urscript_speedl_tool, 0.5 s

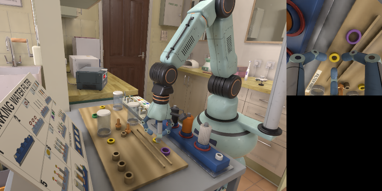R 76 350 553, 0 100 0, -88 0 -48, 40, tips 0 -28 133, 24 14 133, -24 13 133. Base. Camera 382, 2 31 95, 100 -6 0

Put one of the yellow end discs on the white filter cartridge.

speedl(in_tool([-0.002, 0.000, 0.030, 0.00, 0.00, 0.00]), a=5)
rq_move(202)
set_thumb([0.000, 0.010, 0.000])
set_index([-0.008, -0.005, 0.001])
set_middle([0.010, -0.004, 0.000])
set_base([0.000, 0.000, 0.000])
